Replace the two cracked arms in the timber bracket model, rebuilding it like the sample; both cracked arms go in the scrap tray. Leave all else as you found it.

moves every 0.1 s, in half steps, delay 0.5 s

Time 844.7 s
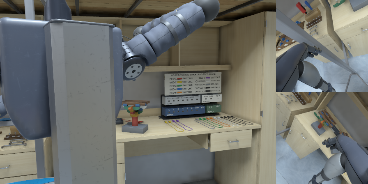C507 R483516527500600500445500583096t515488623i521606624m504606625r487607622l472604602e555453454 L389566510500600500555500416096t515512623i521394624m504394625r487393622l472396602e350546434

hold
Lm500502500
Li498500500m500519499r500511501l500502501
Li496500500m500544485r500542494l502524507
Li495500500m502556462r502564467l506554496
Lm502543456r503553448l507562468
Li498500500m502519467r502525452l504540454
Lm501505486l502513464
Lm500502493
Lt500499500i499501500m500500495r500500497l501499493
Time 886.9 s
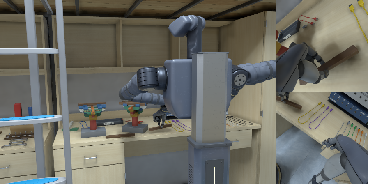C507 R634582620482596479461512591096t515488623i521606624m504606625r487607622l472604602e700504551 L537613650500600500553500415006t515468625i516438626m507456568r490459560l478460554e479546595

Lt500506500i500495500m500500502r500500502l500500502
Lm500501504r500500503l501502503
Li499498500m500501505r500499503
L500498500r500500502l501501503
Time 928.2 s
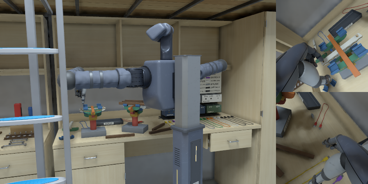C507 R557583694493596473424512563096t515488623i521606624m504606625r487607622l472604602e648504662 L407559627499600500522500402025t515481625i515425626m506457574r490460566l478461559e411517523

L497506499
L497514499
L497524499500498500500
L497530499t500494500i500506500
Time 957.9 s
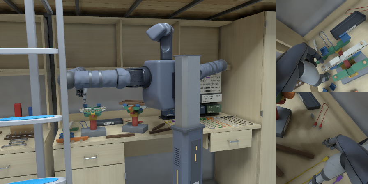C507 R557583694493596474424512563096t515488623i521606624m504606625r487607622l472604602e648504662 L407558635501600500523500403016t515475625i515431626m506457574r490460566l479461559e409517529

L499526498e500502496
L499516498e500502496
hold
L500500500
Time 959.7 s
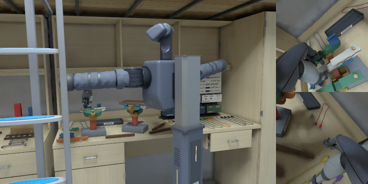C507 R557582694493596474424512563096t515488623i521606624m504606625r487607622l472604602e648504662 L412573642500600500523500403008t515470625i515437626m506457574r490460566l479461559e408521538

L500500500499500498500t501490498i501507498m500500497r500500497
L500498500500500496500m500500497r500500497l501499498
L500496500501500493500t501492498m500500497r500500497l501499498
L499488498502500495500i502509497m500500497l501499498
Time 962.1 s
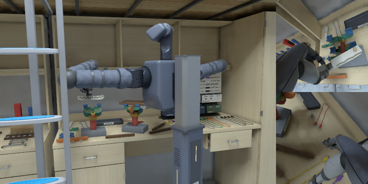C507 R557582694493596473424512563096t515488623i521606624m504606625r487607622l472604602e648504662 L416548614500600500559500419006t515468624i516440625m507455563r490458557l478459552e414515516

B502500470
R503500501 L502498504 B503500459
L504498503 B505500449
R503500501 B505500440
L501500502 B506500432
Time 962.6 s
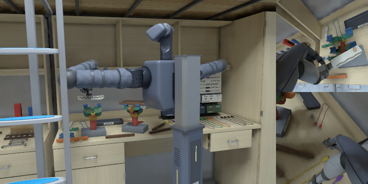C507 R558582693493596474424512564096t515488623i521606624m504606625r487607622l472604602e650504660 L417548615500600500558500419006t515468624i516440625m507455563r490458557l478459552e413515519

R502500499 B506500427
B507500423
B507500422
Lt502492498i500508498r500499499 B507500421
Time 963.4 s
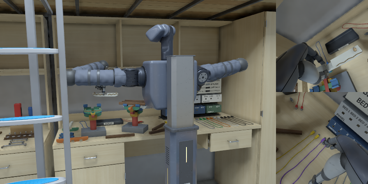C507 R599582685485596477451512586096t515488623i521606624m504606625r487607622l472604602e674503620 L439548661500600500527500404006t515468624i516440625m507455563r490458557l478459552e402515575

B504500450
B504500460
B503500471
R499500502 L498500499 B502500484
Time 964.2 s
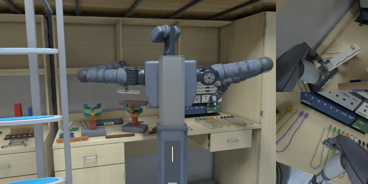C507 R634582663478596484484512598096t515488623i521606624m504606625r487607622l472604602e682503580 L476548696500600500492500400006t516468624i515440626m507455563r490457556l478459552e410515624

hold
L494504504t500491498
L483510508
L465522515
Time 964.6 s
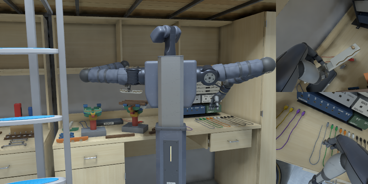C507 R637582661477596485487512598096t515488623i521606624m504606625r487607622l472604602e682504577 L479548698500600500489500401006t516468624i515440626m507455563r490457556l478459552e411515628

L451532522501502498500
L439546528499502497500
L431560533
L428570534501500498500
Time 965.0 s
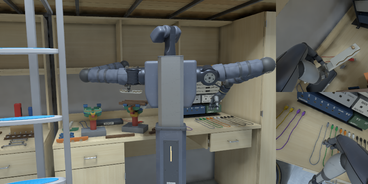C507 R637583661477596485487512598096t515488623i521606624m504606625r487607622l472604602e682504577 L478549698500600500489500401006t516468624i515440626m507455563r490457556l478459552e411516626

L432576531502502496500
L434578530
L436578531501502498500
L436580531
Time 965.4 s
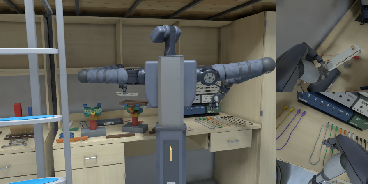C507 R636582661477596485487512598096t515488623i521606624m504606625r487607622l472604602e682504577 L467557703501600499488499401005t516468625i515440626m507455563r490457556l478459552e409517620

L437582529501500498500
L439580528501500498500
L445578526501502498500
L461572520
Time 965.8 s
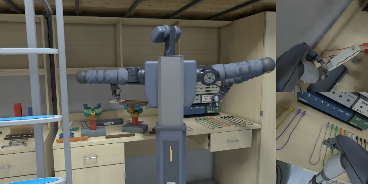C507 R636582661477596485487512598096t515488623i521606624m504606625r487607622l472604602e682504577 L453574710503600499487500401005t516468625i515440626m507455563r490457556l478459552e408518617

L477564512
L491546505t500492498
L496528500
L500512500
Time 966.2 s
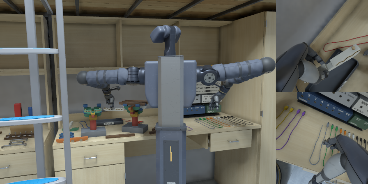C507 R636582661477596485487512598096t515488623i521606624m504606625r487607622l472604602e682504577 L440591717504600499486500401005t516468624i515440626m507455563r490457556l478459552e409520621

hold
hold
hold
hold
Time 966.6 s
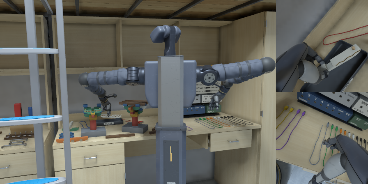C507 R636582661477596485487512598096t515488623i521606624m504606625r487607622l472604602e682504577 L435603719505600499485500401005t515468625i515440626m507455563r490457556l478459552e411523625

hold
L500498500
hold
L500498500
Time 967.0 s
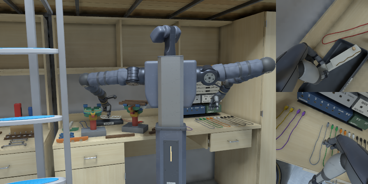C507 R636582661477596485487512598096t515488623i521606624m504606625r487607622l472604602e682504577 L435605719505600500485500401005t515468625i515440626m507455563r490457556l478459552e411523625

hold
hold
L500504500499502497500
L499512502501502494500
L497522503501504494500
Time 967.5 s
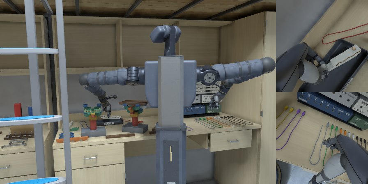C507 R636582661477596485487512598096t515488623i521606624m504606625r487607622l472604602e682504577 L435604719505600500485500401005t515468625i515440626m507455563r490457556l478459552e411523625

L497532501502504495500
L500534500502502496500
L500532500t500494499i501507498
L500524500t500498499i500502499e504500515
L500516500t500501500i500499500e503498508
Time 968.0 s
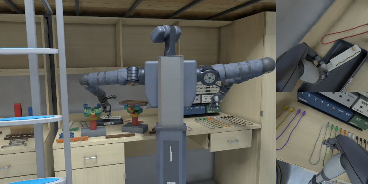C507 R636583661477596485487512598096t515488623i521606624m504606625r487607622l472604602e682504577 L435606719507600500484501401005t515468625i515440626m507455563r490457556l478459552e411523626

Lt500502500i500498500
Lt500503500i499497500
Lt500504500i499496500
L500500500i499495500m500500502r500501502l500500503
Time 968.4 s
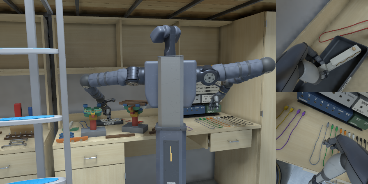C507 R636582661477596485487512598096t515488623i521606624m504606625r487607622l472604602e682504577 L435613719509600500483502402006t515468625i515440626m507455563r490457556l478459552e412525629

Lt500501500i500497500m500501507r500502506l500501503
Lm500501505r500501504
Ll501502504
L500502500m500501504r500500502
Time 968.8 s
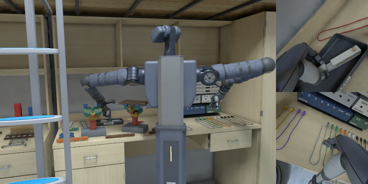C507 R636582661477596485487512598096t515488623i521606624m504606625r487607622l472604602e682504577 L435614719509600500483502401010t515471625i515437626m507455563r490457556l478459552e412525629

hold
Lr500500502l500500502
Lm499500502r500500502l500500502
Lr500500502
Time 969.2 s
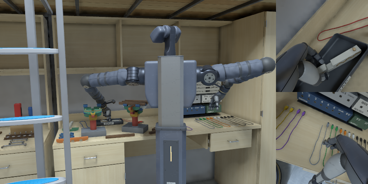C507 R636582661477596485487512598096t515488623i521606624m504606625r487607622l472604602e682504577 L435614720509600500483502401013t515473625i515433626m507457569r490459561l478460555e412525629

L500494500m500499502r500500502
L500486500
L500476500m500499501r500501501
L501466498r500501501
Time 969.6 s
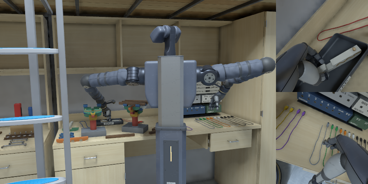C507 R636582661477596485487512598096t515488623i521606624m504606625r487607622l472604602e682504577 L435615720509600500483502401012t515473625i515433626m506458573r490459564l479461559e412525629

L495452498500496500500t500503500i500498500
L486438496500490500500
L473438492499482502500t500502500
L460456487499472502500
L452476485499466502500
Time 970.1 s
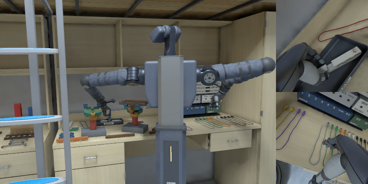C507 R636582661477596485487512598096t515488623i521606624m504606625r487607622l472604602e682504577 L435611720509600500483502401013t515473625i515433626m506457574r490459565l479461559e411524627

L449494486497464501500
L447500485497462501500
L447502485499462502500
L447502485499462502500
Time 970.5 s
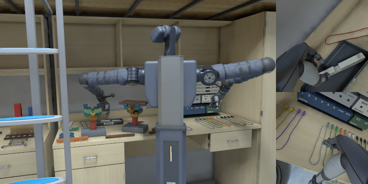C507 R636583661477596485487512598096t515488623i521606624m504606625r487607622l472604602e682504577 L431599718508600501493502400016t515475625i515431626m506457574r490460566l479461559e409520621

L447500485499462502500
L447500485499462502500
L447500485499462502500
L447500485499462502500
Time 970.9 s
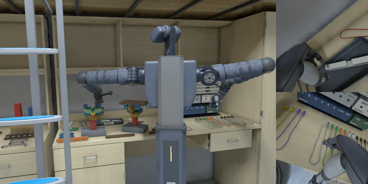C507 R636583661477596485487512598096t515488623i521606624m504606625r487607622l472604602e682504577 L419597715507600502520500402016t515475625i515431626m506457574r490460566l479461559e408519616

L448500484499462502500
L448502484497462501500
L447502485497464501500
L449504486499464502500
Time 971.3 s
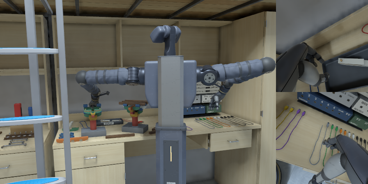C507 R636582661477596485487512598096t515488623i521606624m504606625r487607622l472604602e682504577 L410597712506600503543500410016t515475625i515431626m506457574r490460566l479461559e408518615

L449504486499462502500
L447504485497462501500
L447506485497462501500
L447508485497462501500
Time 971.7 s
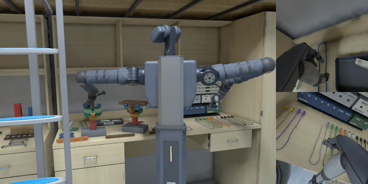C507 R636582661477596485487512598096t515488623i521606624m504606625r487607622l472604602e682504577 L397598709504600503570500428016t515475625i515431626m506457574r490460566l479461559e408518615

L449510486497464501500
L449510486497464501500
L447510485497462501500
L447512485497462501500
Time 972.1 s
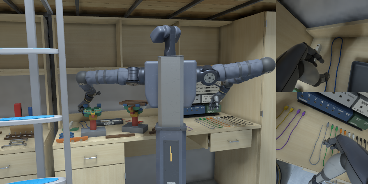C507 R636582661477596485487512598096t515488623i521606624m504606625r487607622l472604602e682504577 L387598706502600503585500447016t515475625i515431626m506457574r490460566l479461559e408519616

L447514485497462501500
L449516486497464501500e513510541
L451518487499466502500
L462518492499474502500
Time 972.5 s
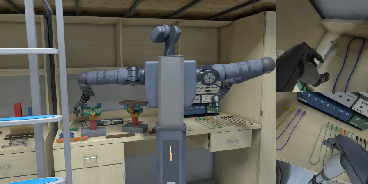C507 R636582661477596485487512598096t515488623i521606624m504606625r487607622l472604602e682504577 L374601703501600502597499476016t515475625i515431626m506457574r490460566l479461559e410521622

L479522493497486501500
L493516497500494500500
hold
hold
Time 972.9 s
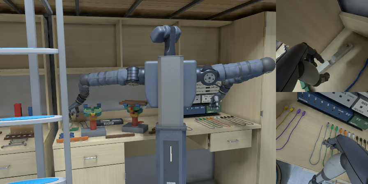C507 R636582661477596485487512598096t515488623i521606624m504606625r487607622l472604602e682504577 L363604699501600500600499503016t515475625i515431626m506457574r490460566l479461559e412524630

hold
L500506504
L499516506499502502500
L497526507
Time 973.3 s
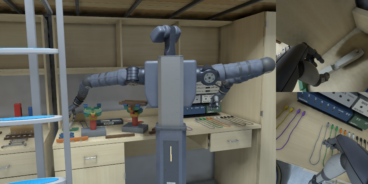C507 R636583661477596485487512598096t515488623i521606624m504606625r487607622l472604602e682504577 L359608698500600500599500513016t515475625i515431626m506457574r490460566l479461559e414526633

L498530505t500494500i500506500
L498526504i500507500
L499518502t500494500i500508500
L500510500t500495500i500508500
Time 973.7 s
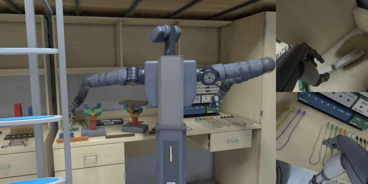C507 R636582661477596485487512598096t515488623i521606624m504606625r487607622l472604602e682504577 L359608698500600500599500513016t515475625i515431626m506457574r490460566l479461559e414527634

Lt500495500i501508500
Lt501497499i501505498
Lt501493497i502508496m500500498r500500498l500500498
Lt501491497i502509496m500500497r500500497l501500497
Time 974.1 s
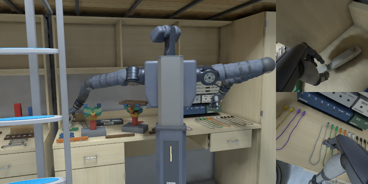C507 R636582661477596485487512598096t515488623i521606624m504606625r487607622l472604602e682504577 L358614700500600500599500512009t515470625i515436626m506457574r490460566l479461559e417530638

Lt500489497i501509497m500500497
Lm500500497r500500497l501499497
L501498498504502500500t501491498m500500497r500500497
L501494498506502501500
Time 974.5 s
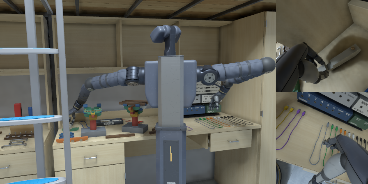C507 R636582661477596485487512598096t515488623i521606624m504606625r487607622l472604602e682504577 L358615700499600500599501513006t515469625i515440627m506457574r490460566l479461559e417531638

L500484496506500501500m500500497r500500497l500500498
L505472498504500500500
L514454498502508501500m500500497r500499497l500500498
L528440495500516500500
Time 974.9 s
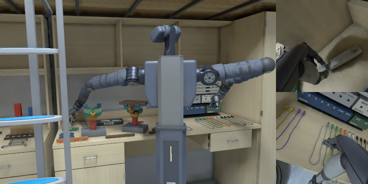C507 R636582661477596485487512598096t515488623i521606624m504606625r487607622l472604602e682504577 L358615700500600500599500512005t514468624i516440626m506456571r490460562l479461556e416530637

L544436489500524500500m500500497l500499499
L558438487500532500500
L565438487498536499500m500499498r499499499l500499499
L567438488498538499500
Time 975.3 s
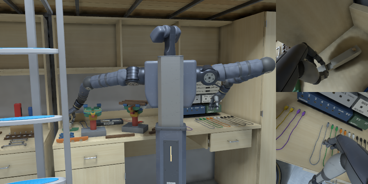C507 R636582661477596485487512598096t515488623i521606624m504606625r487607622l472604602e682504577 L359611700499600504599500511005t515469624i516440626m506456567r490460559l479460554e413526632

L567440488498538499500
L567442488498536499500
L567442488498536499500e496490446
L565444487498536499500e499496449
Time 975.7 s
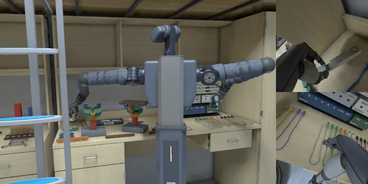C507 R636582661477596485487512598096t515488623i521606624m504606625r487607622l472604602e682504577 L369598697499600504600501491006t515469624i516440626m506456564r490459558l478459552e408519617

L565446487498536499500
L567446488498538499500
L567446488498538499500
L565446487498536499500
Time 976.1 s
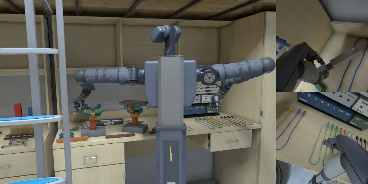C507 R636582661477596485487512598096t515488623i521606624m504606625r487607622l472604602e682504577 L384585695500600503594501465006t515469624i516440626m506455564r490458557l478459552e407515604

L565446487498536499500
L565446487500536500500
L566446490500536500500
L564448489498536499500e502504486
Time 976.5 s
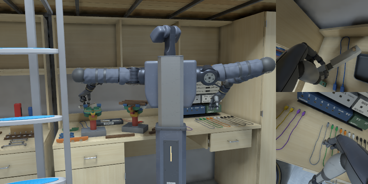C507 R636582661477596485487512598096t515488623i521606624m504606625r487607622l472604602e682504577 L398573692500600502580501440006t515469624i516440626m506455564r490458557l478459552e407514595

L559452489498534499500e501508492
L551458490498528499500e501508498
L536468492500520500500
L524482495500514500500
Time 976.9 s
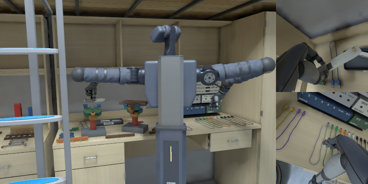C507 R636582661477596485487512598096t515488623i521606624m504606625r487607622l472604602e682504577 L410562690500600501564501423006t515469624i516440626m506455564r490458557l478459552e408513590

L512492499
hold
hold
hold
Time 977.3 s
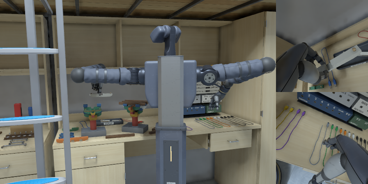C507 R636582661477596485487512598096t515488623i521606624m504606625r487607622l472604602e682504577 L424551687500600500542500409006t515469624i516440626m506455564r490458557l478459552e408514588

B500500503
B500500514
B500500529
L496500498 B500500545
